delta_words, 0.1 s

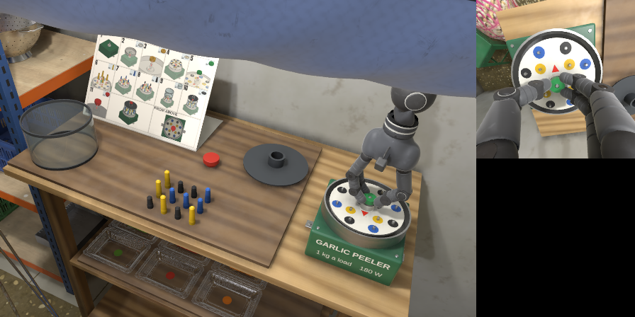R 340 595 631, -1 100 0, -80 -1 60, 14, tips 0 -19 175, 15 16 177, -15 19 177. Camera 752, 4 63 78, 100 -7 0

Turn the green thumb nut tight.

R up 1 away 1 cw 7 close 14t500539477i500472486m500467484
